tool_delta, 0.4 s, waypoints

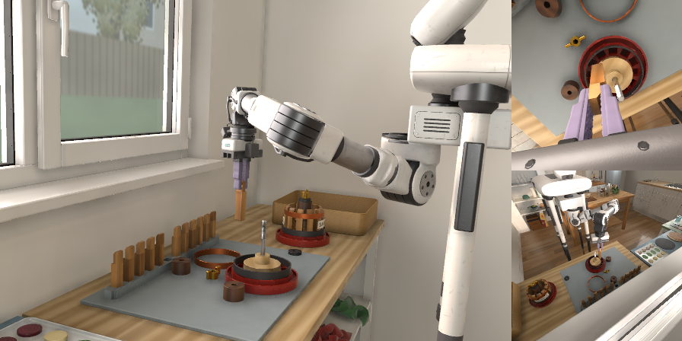R -29 224 1308, -1 100 0, 67 0 74, 11. Base. Camera 494, 1 14 99, 100 -5 0

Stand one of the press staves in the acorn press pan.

R422537474500499592490 B500500500
